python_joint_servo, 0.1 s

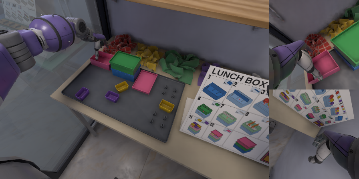R joints -12 147 23 132 114 -78 71, 261 -272 281, -79 -26 -55, 60 -48 -64, 46, tips 15 16 124, 21 78 125, 4 78 125, -12 79 122. L joints 84 53 -73 50 87 -39 -9, 621 452 93, 0 -1 -100, -100 3 0, 65, tips 15 8 124, 15 -102 125, 6 -43 74, -10 -40 66. Torso joints 468. Base. Head 24 54. Camera 136 30 566, 54 24 -81, 41 -91 0
right.servo_j([-0.217, 2.559, 0.396, 2.302, 1.989, -1.369, 1.238])
right.gripper.move(0.046)
right.move_thumb(0.015, 0.016, 0.124)
right.move_index(0.021, 0.078, 0.125)
right.move_middle(0.004, 0.078, 0.125)
right.move_ring(-0.012, 0.079, 0.122)
left.servo_j([1.460, 0.923, -1.268, 0.877, 1.516, -0.677, -0.159])
left.gripper.move(0.065)
left.move_thumb(0.015, 0.008, 0.124)
left.move_index(0.015, -0.102, 0.125)
left.move_middle(0.006, -0.043, 0.074)
left.move_ring(-0.010, -0.040, 0.066)
torso.move(0.468)
base.move(0.000, 0.000, 0.000)
head.move(0.419, 0.943)

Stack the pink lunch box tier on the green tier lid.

right.move_thumb(0.015, 0.017, 0.124)
left.servo_j([1.438, 0.889, -1.259, 0.807, 1.551, -0.649, -0.226])
left.gripper.move(0.066)
left.move_thumb(0.015, 0.008, 0.125)
left.move_index(0.015, -0.103, 0.125)
head.move(0.419, 0.942)
